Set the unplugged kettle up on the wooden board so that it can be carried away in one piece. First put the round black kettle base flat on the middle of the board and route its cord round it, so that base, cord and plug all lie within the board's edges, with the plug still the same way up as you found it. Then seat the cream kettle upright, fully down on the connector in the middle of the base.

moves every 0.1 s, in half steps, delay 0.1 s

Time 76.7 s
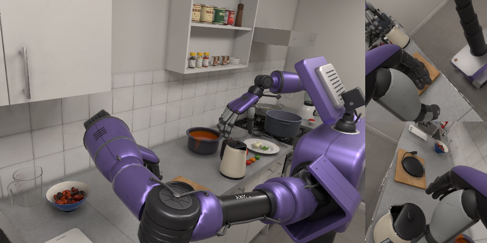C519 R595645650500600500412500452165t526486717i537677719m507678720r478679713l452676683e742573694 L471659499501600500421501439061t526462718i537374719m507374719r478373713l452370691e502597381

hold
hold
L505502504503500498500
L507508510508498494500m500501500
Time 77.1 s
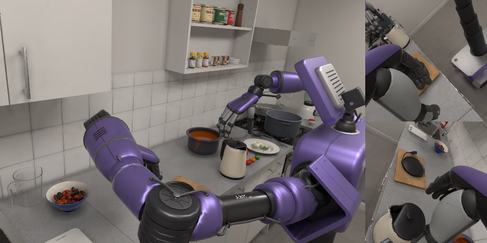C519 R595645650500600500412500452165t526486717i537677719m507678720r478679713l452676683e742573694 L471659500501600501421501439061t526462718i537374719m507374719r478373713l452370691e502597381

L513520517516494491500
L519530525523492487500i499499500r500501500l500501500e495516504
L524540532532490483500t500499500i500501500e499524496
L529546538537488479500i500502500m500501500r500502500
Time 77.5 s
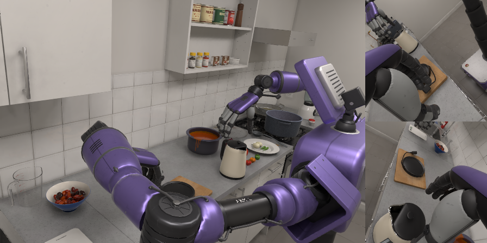C519 R595645650500600500412500452165t526486717i537677719m507678720r478679713l452676683e742572694 L476665508511598517425519436061t526462718i537374719m507375719r478374713l452371691e504602377

L532552541540484477500t501496500i500501500
L530550540540484480500t500499500i500502500m500501500l500501500
L518532524529488488500t500496500m500502500
L512512509514494495500t500501500m500501500
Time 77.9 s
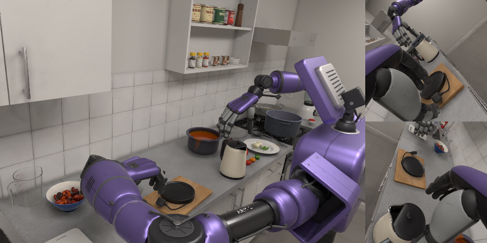C519 R595645650500600500412500452165t526486717i537677719m507678720r478679713l452676683e742572694 L481674517521589540435543437057t526459718i537376719m507376719r478375713l452371691e507609372

L507502502506496498500
L507502502506498498500
L504504502506498498500
L504506502504498499500
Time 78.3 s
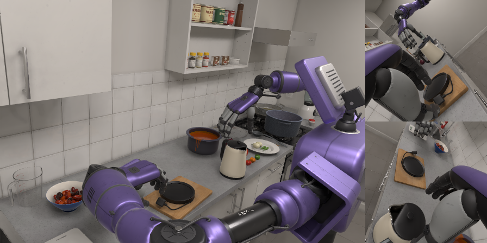C519 R595645650500600500412500452165t526486717i537677719m507678720r478679713l452676683e742572694 L483676519522586545438548438057t526460718i537377719m507377719r478375713l452372691e508611370

L505504504503498498500
L507502502503498498500
L507502502504498499500
L506504501504498499500
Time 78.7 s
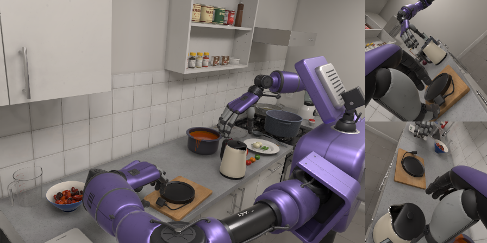C519 R595645651500600500412500452165t526486717i537677719m507678720r478679713l452676683e742572694 L483677520522585548439551439057t526460718i537377719m507377719r478375713l452372691e509612370

L504504502504498499500
L505504504503498498500
L505504504503498498500
Re476506505 L508504504506498498500e481510525
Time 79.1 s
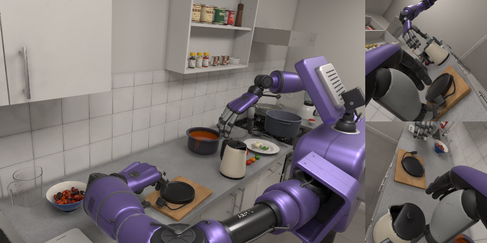C519 R595645650500600500412500452165t526486717i537677719m507678720r478679713l452676683e742572694 L484678521523583551441553439057t526460718i537377719m507377719r478375713l452372691e509613369

L508504504506498498500e484516522
Re476510505 L508506504e483520523
Re478508507 L505504504503498498500e483520523
R502496499 L504502502505498496500e486516521
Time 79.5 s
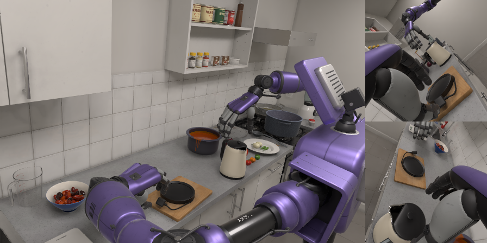C519 R595645651500600500412500452165t526486717i537677719m507678720r478679713l452676683e742573695 L485679523523581554443556440057t526460718i537377719m507377719r478375713l452372691e510617368

L503504500506498498500e487520520
L503506500504498499500e486522521
L505506504503498498500e486522521
L506504505503498498500e486524521
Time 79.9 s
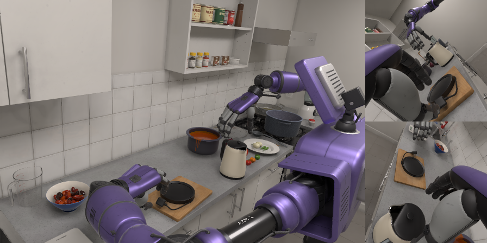C519 R595645650500600500412500452165t526486717i537677719m507678720r478679713l452676683e742573695 L485680524524579556444559441057t526460718i537377719m507377719r478375713l452372691e510619368

L505504504504498499500e487528520
L503504500506498498500e487530520
L504506502e487532520
L505506504503498498500e484534525
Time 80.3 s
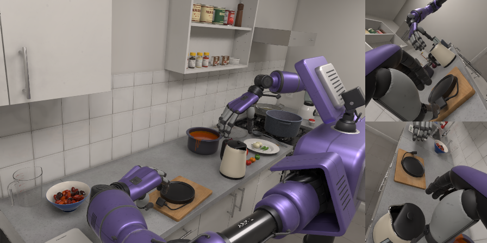C519 R595645650500600500412500452165t526486717i537677719m507678720r478679713l452676683e742573695 L486681525524577559446561442057t526460718i537377719m507377719r478375713l452372691e511622367

L506504505503498498500e485538524
L505504504504498499500e487540523
L504506502504498499500e489540521
L503504500504498499500e489540521
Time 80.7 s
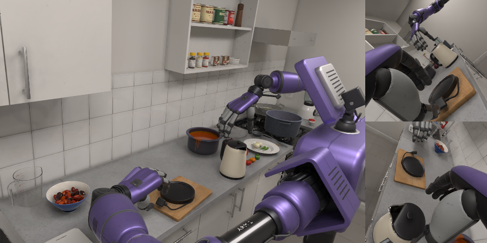C519 R595645650500600500412500452165t526486717i537677719m507678720r478679713l452676683e742573695 L487683527524575561448563443057t526460718i537377719m507377719r478375713l452372691e511625367

L504504502503498498500e490542520
L507506502503498498500e490542520
L505506504504498499500e492544519
L504506502504498499500e491550522
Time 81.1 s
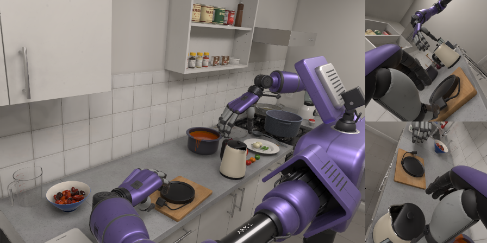C519 R595645651500600500412500452165t526486717i537677719m507678720r478679713l452676683e742573695 L487684528524573564450566444057t526460718i537377719m507377719r478375713l452372691e512628366

L506504501503498498500e493550520
L508508504506498498500e494560522
L509516508508496497500e499572521
L507522510509494496500e503580520
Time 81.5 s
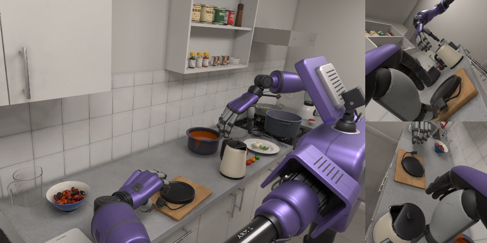C519 R595645651500600500412500452165t526486717i537677719m507678720r478679713l452676683e742573695 L488686530524570567452568445057t526460718i537377719m507377719r478375713l452372691e513633366

L507520510511494494500e504582522
L509522508511496494500e507586522
L511526511511494494500e510588523
L510526513509494496500e511588524
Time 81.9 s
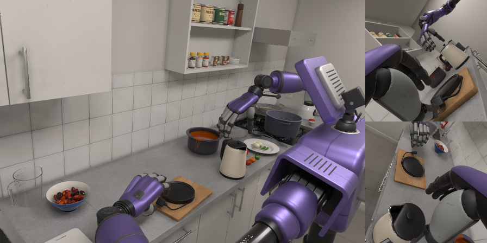C519 R595645650500600500412500452165t526486717i537677719m507678720r478679713l452676683e742573695 L489690533524564573457574449057t526460718i537377719m507377719r478375713l452372691e516643366

L507518510508496497500e508578527
L504510502504498499500e504558525
L502502499502498499500e498540524
hold
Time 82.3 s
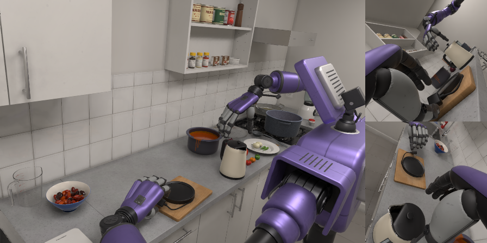C519 R595645651500600500412500452165t526486717i537677719m507678720r478679713l452676683e742573695 L490694535523560577460578451057t526460718i537377719m507377719r478375713l452372691e519654367

hold
hold
L504498495
L505498496t500499500m500501500r500501500l500501500
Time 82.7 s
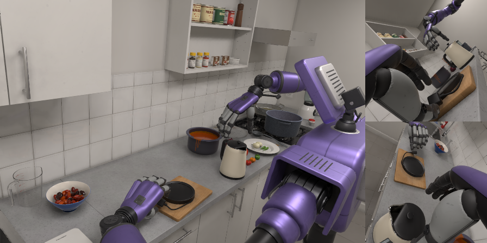C519 R595645651500600500412500452165t526486717i537677719m507678720r478679713l452676683e742573695 L490694536523560576460578451057t526460718i537377719m507377719r478375713l452372691e519654367

L504502499t500495499i500501500e497540525
L504506502t500499500i500499500r500502500l500502500e497550530
L505510506t500494499i500503499m500502499r500501500e498554534
L504510512t500501500i500499500m500501500r500501500e498556537
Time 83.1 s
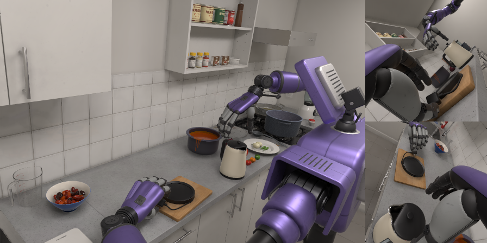C519 R595645651500600500412500452165t526486717i537677719m507678720r478679713l452676683e742573695 L490695536523560576460577451054t526457717i537377719m507378719r478377713l452373691e520657367

L505510514t500496500i500502500m500502500e498556537
L506512511t501491499i500504500m500503500e498550534
L504508505t500502501i500500501m500499500e501546532
L503502500i500499501m500499500e501540527
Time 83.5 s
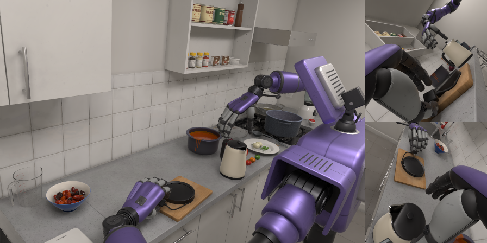C519 R595645651500600500412500452165t526486717i537677719m507678720r478679713l452676683e742573695 L491698540523560576460577451043t527450717i537381719m507381719r478377713l452374691e521665371

Lt499507501m500498500
hold
hold
Lt500493500i500508500m500507500r500507500l500507500
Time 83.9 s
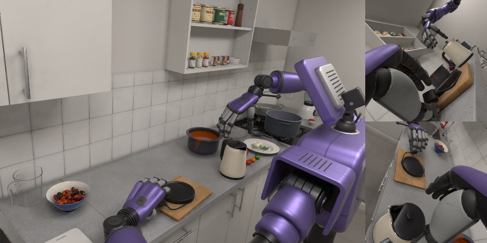C519 R595645651500600500412500452165t526486717i537677719m507678720r478679713l452676683e742573695 L491698540523560576460577451053t526457718i537378720m507379719r478377713l452374691e522667371

Lt500487500i500513500m500512500r500512500l500512500
Lt500488500i500514500m500512500r500513500l500512500
Lt500496500i500507500m500505500r500506500l500505500
Lt500499499i500502499m500500499r500506500l500506500
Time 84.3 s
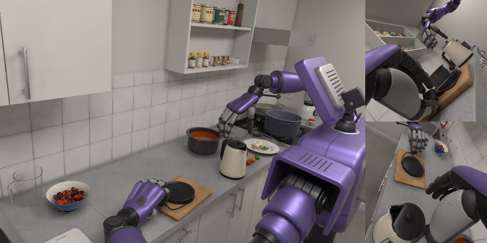C519 R595645651500600500412500452165t526486717i537677719m507678720r478679713l452676683e742573695 L491698540523560576460578451032t526448718i537390720m507389720r478391713l452386691e522667371

Lt501492497i499504498m500501499
Lt501485496i499507497m500502499
Lt501483496i499509497m500504499
Li500510497
